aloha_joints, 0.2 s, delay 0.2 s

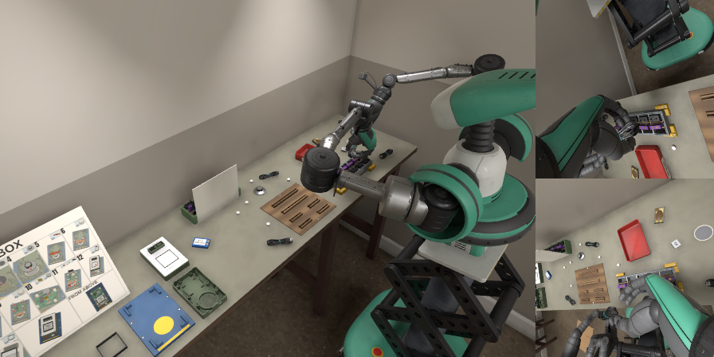R joints -39 124 42 103 145 -54 67, 482 -132 224, -35 85 -38, 59 -11 -80, 26, tips 15 26 124, 24 67 125, 6 68 125, -10 40 66, -21 39 60. L joints 105 28 -87 108 100 -71 -79, 442 -48 193, 59 -11 -80, 73 50 47, 27, tips 15 -25 124, 23 -67 125, 6 -67 125, -10 -43 56, -22 -42 51. Torso joints 224. Base. Camera -127 985 964, 55 -56 -62, -72 -70 0
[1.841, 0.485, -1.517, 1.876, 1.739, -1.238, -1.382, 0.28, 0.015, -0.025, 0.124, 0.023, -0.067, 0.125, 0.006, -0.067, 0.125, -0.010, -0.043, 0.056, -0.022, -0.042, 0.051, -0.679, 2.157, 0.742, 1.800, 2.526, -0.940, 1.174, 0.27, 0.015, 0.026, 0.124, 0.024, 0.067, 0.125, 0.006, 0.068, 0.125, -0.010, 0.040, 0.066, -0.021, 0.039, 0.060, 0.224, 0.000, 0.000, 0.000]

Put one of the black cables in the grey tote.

[1.841, 0.485, -1.517, 1.877, 1.739, -1.238, -1.382, 0.13, 0.016, -0.041, 0.120, 0.023, -0.060, 0.123, 0.006, -0.059, 0.122, -0.010, -0.042, 0.056, -0.022, -0.042, 0.050, -0.689, 2.182, 0.736, 1.853, 2.513, -0.870, 1.212, 0.27, 0.015, 0.026, 0.125, 0.024, 0.067, 0.126, 0.006, 0.068, 0.125, -0.010, 0.040, 0.066, -0.021, 0.039, 0.059, 0.224, 0.000, 0.000, 0.000]
